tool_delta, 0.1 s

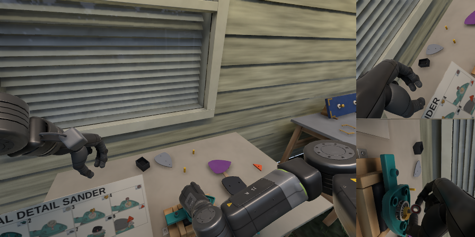R 71 490 298, 43 75 49, -74 -1 67, 8, tips 18 31 107, 18 62 108, 6 45 63, -10 42 56, -22 41 51. L -224 290 266, 0 100 0, -17 0 -99, 19, tips 15 -30 124, 24 -63 125, 7 -64 125, -10 -41 66, -21 -39 60. Base. Camera 614, 0 46 89, 100 0 0

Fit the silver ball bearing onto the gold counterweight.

R498500500499520501492t499505497i501493497m500500500r500500501l500500500 L500500500500500500501t500500500i500499501m500500500r500500500l501500500 B500500500
